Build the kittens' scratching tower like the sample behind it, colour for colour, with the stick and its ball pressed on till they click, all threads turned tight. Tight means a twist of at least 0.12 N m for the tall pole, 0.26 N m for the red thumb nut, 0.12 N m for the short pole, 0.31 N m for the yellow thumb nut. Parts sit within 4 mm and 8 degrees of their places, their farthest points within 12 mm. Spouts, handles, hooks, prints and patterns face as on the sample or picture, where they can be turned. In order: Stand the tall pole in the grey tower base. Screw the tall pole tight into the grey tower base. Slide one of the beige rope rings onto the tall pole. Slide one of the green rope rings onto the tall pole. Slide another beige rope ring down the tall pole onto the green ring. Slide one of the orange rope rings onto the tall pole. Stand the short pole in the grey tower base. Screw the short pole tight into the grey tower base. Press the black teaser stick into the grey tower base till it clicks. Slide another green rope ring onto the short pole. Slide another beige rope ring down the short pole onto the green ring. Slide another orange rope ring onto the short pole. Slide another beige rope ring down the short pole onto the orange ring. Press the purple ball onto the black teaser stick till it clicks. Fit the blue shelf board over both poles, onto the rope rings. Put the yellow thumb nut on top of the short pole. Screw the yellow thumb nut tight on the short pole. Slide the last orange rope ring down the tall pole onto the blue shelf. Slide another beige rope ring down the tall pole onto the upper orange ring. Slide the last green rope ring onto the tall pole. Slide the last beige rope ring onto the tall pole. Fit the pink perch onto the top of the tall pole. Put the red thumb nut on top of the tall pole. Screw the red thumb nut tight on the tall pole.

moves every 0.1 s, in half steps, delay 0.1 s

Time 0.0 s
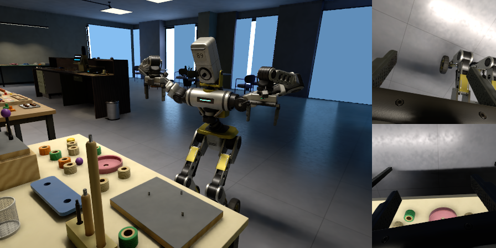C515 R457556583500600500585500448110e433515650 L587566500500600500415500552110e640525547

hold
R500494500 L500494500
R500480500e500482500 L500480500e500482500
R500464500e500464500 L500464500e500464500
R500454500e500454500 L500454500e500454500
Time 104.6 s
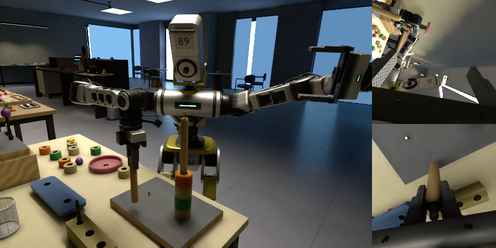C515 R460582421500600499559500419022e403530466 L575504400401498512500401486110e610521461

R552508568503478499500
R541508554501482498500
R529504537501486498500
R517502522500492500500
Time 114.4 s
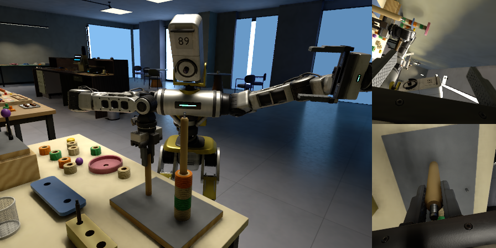C515 R467590440500600501559500581022e400537467 L575504400401498512500401486110e610521461

R500502500500588500500
R500502500500608500500
R500502500500610500500
R500502500500612500500e501488503
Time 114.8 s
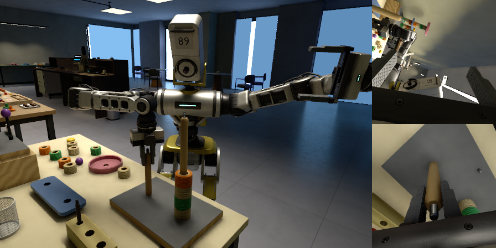C515 R467590440500600500595500530022e400536468 L575504400401498512500401486110e610521461

R500502500500612500500
R500502500500612500500
R500502500500612500500
R500502500502612501500e502488501
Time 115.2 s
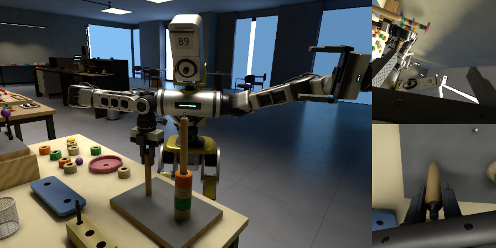C515 R467590440500600500586500450022e400534468 L575504400401498512500401486110e610521461

R500502500502610501500
R500502500500610500500
R500502500500612500500
R500502500502612501500e504484500
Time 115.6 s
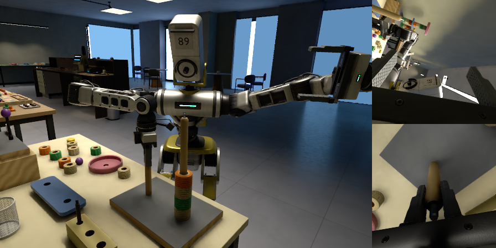C515 R467590440500600500522500402022e400531469 L575504400401498512500401486110e610521461

R500502500502612501500
R500502500500612500500
R500502500500612500500
R500502500502612501500e503486502
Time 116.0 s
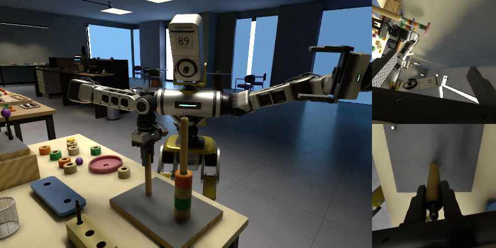C515 R467590440500600500435500424022e401528469 L575504400401498512500401486110e610521461

R500502500502612501500
R500502500500612500500
R500502500500612500500
R500500500502612501500e506482502
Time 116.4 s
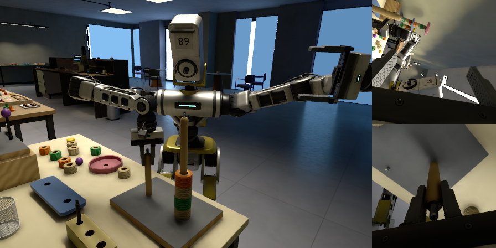C515 R466590440500600500401500487022e401526470 L575504400401498512500401486110e610521461

R500500500502612501500
R500500500500610500500
R500500500500610500500
R500500500500612500500e508480503
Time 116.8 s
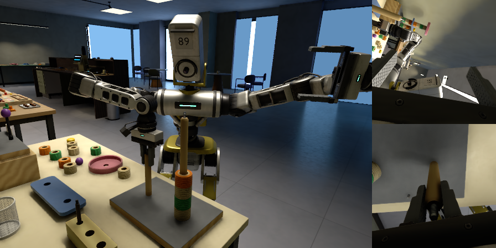C515 R467590440500600500430500571022e402522470 L575504400401498512500401486110e610521461

R498500499500612500500
R500500500500612500500
R500500500500604500500
R500500500500566500500
